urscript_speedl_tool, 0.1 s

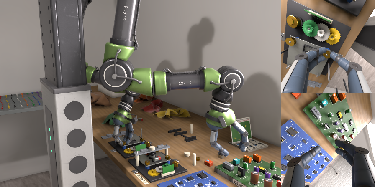R 295 382 844, 41 91 -1, 91 -41 -8, 37, tips 0 -28 145, 12 27 146, -12 26 146. L -86 489 1177, 1 100 0, -72 1 -70, 8, tips 0 13 145, 12 -13 146, -12 -13 146. Base. Camera 1330, 0 22 98, 100 2 0

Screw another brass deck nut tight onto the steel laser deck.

speedl(in_tool([0.000, 0.000, 0.000, 0.00, 0.00, 0.00]), a=5) # right
rq_move(181) # right
set_thumb([0.000, 0.000, 0.000]) # right
set_index([0.000, 0.000, 0.000]) # right
set_middle([0.000, 0.000, 0.000]) # right
speedl(in_tool([0.002, 0.001, -0.005, -0.02, 0.00, 1.00]), a=5) # left
rq_move(255) # left
set_thumb([0.000, 0.044, 0.020]) # left
set_index([0.000, -0.033, 0.014]) # left
set_middle([0.000, -0.027, 0.007]) # left
set_base([0.000, 0.000, 0.00])
